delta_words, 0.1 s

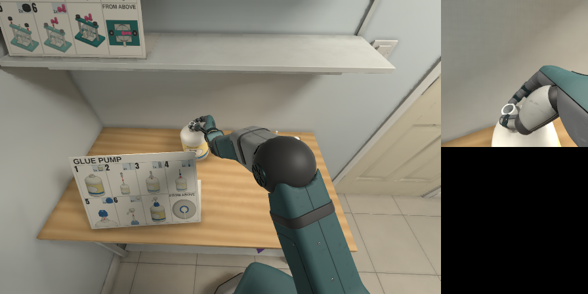R -117 578 614, -80 43 42, 46 -2 89, 10, tips 15 27 124, 15 61 126, 7 44 63. Base. Head 34 50. Camera 779, 0 77 64, 100 0 0

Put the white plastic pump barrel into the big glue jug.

R right 1 down 2 near 1 tipaway 0 close 10t501514496i502487496m500500500 B500500500 E499499
